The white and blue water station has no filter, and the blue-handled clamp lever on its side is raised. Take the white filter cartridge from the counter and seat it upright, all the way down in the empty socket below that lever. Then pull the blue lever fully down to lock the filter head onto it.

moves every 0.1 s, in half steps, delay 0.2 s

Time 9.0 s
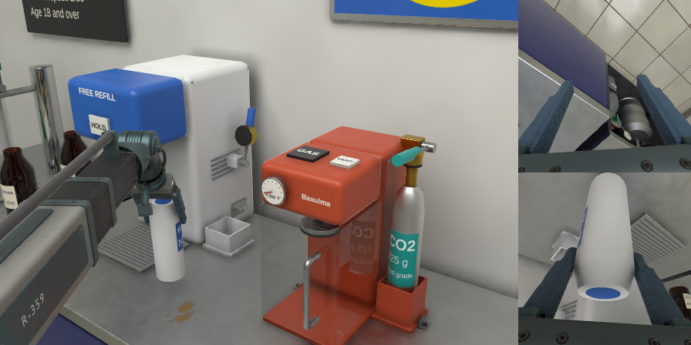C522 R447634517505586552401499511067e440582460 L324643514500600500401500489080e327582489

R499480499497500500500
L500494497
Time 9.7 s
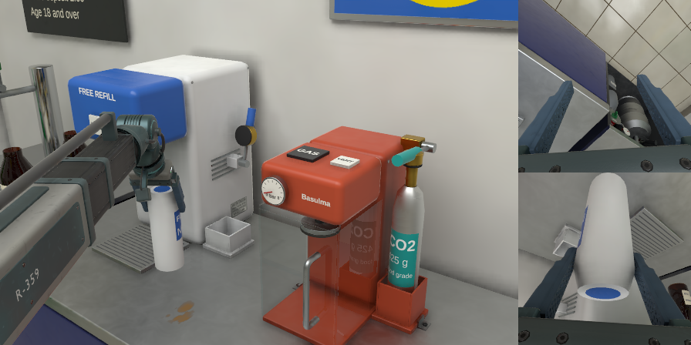C522 R447629518505586550401500511067e440574461 L324637514500600500401500489080e326574489

R529494544
R536494557500504500500
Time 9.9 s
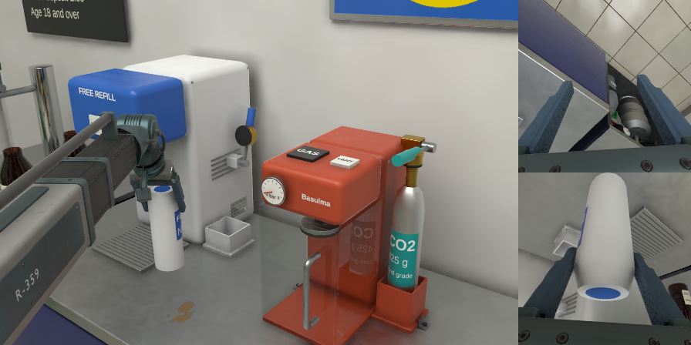C522 R448629519505586550401500511067e442574464 L324637514500600500401500489080e326574489

R541494569500504500500
R545494576500506500500
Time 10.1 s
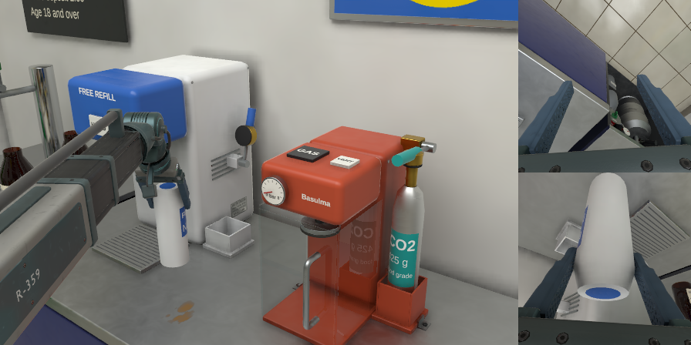C522 R452629525506586550401500512067e445574470 L324637514500600500401500489080e326574489

R548494576500506500500
R548494576500504500500
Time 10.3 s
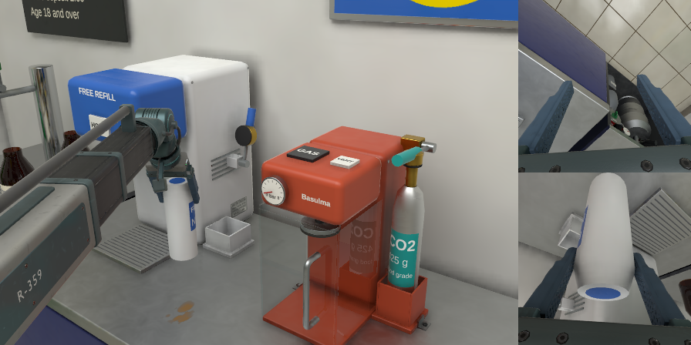C522 R455629531506586550401500514067e446574474 L324637514500600500401500489080e326574489

R547492577500504500500
R545492576500506500500
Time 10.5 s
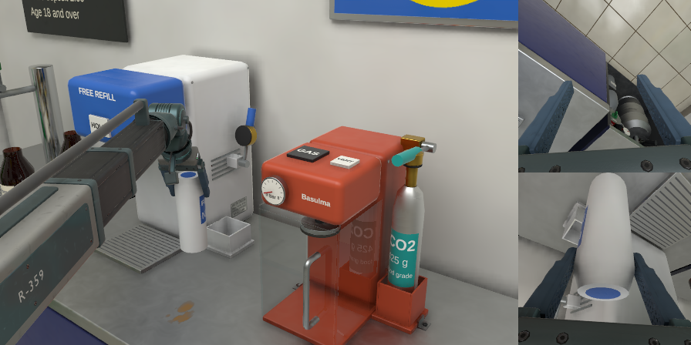C522 R462629541508586550401499516067e453574487 L324637514500600500401500489080e326574489

R544492572500506500500
R541492566500504500500
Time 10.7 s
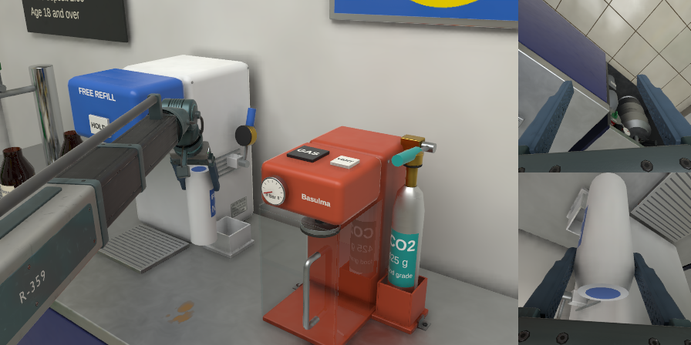C522 R467629550508586550402499518067e457574496 L324637514500600500401500489080e326574489

R534492556
R529492544500502500500
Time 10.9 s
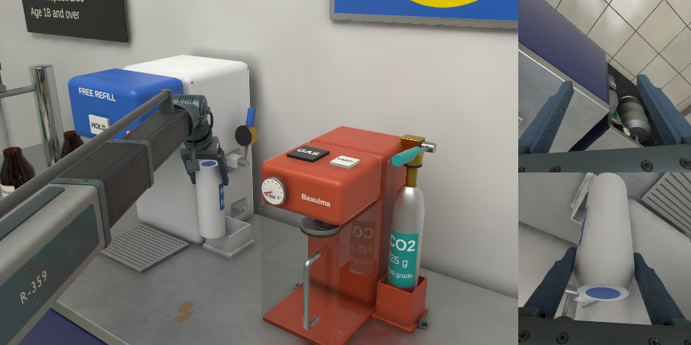C522 R472629558509586550402499520067e461574504 L324637514500600500401500489080e327574489

R521492533500504500500
R514492523
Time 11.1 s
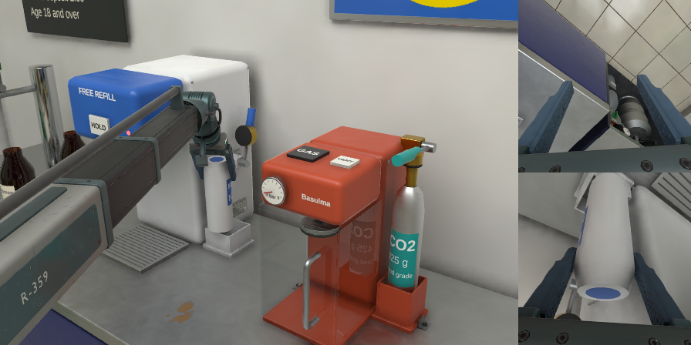C522 R475629563510586550402499520067e462574507 L324637514500600500401500489080e326574489

R507492510
hold
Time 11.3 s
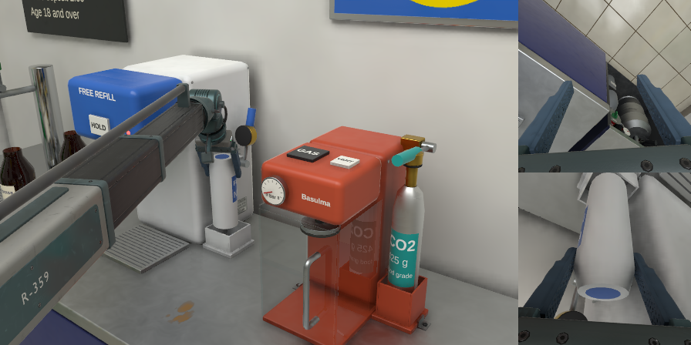C522 R477629567510586550402499522067e464574511 L324637514500600500401500489080e326574489

hold
hold
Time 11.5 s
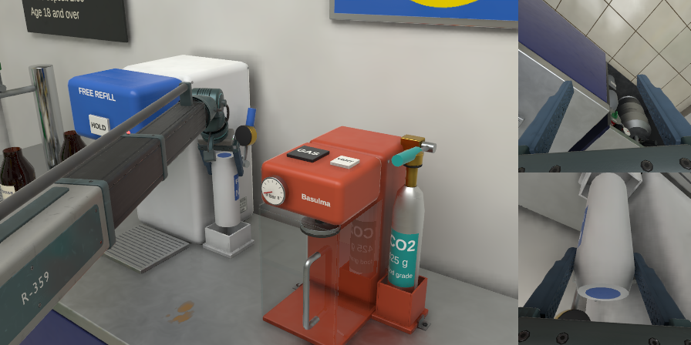C522 R478629569511586550402499522067e465574513 L324637514500600500401500489080e327574489

R497494497 L499496499
R497502497e499510501 L499504499e500510503
R497518497e499526501 L500522497e500526503
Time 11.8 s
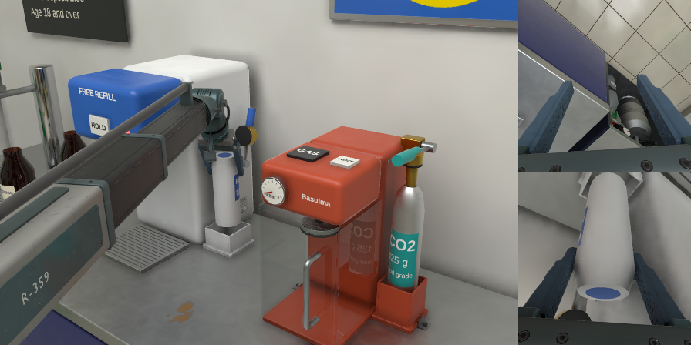C522 R478629569510586550402499522067e465574513 L324637514500600500401500489080e326574489

R499536499e500540503 L500538497e499540501
R500546497e501546507 L499548499e500546503
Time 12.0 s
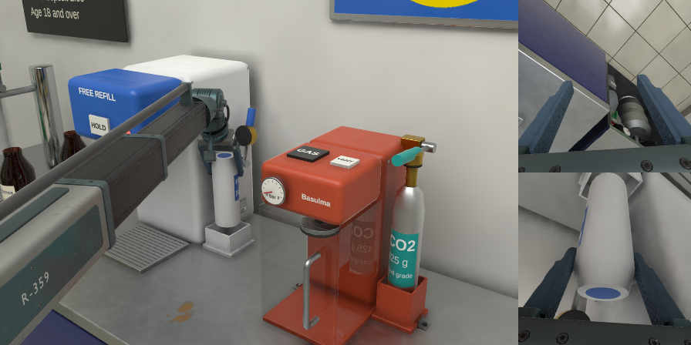C522 R478629569510586549402499522067e465575513 L324638514500600500401500489080e326575489

R500548497e501546507 L499552499e500546503
R500542497e500544503 L500548497e499544501
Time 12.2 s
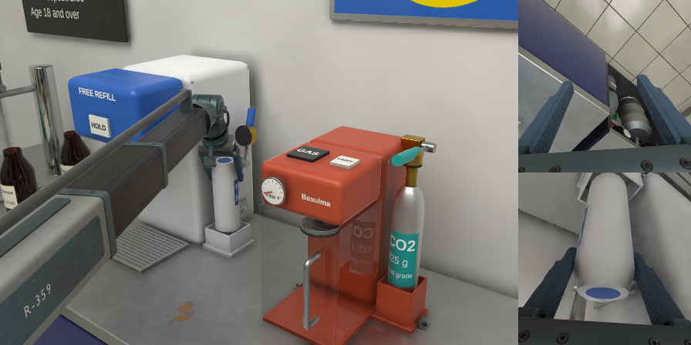C522 R478635569510586549402499522067e465582513 L324644514500600500401500489080e327582489

R499532496e499544496 L500538497e500544500
R499516496e499526499 L500522497e499526501
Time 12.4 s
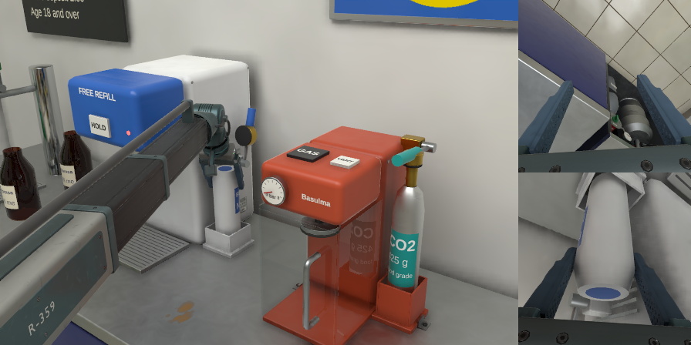C522 R478639569510587549402499522067e465584514 L324647514500600500401500489080e326584489

hold
L499496499
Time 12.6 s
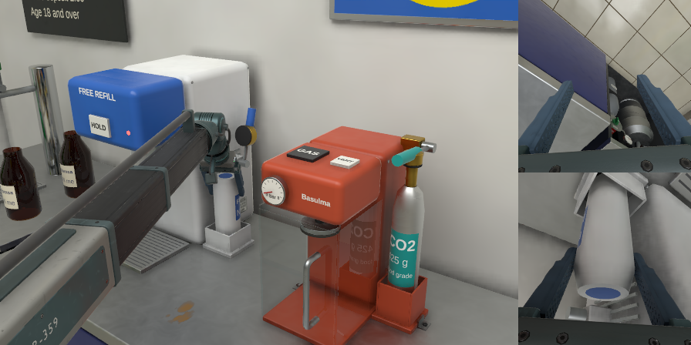C522 R478644569510586549402499522067e465589513 L324652514500600500401500489080e327589489

hold
hold
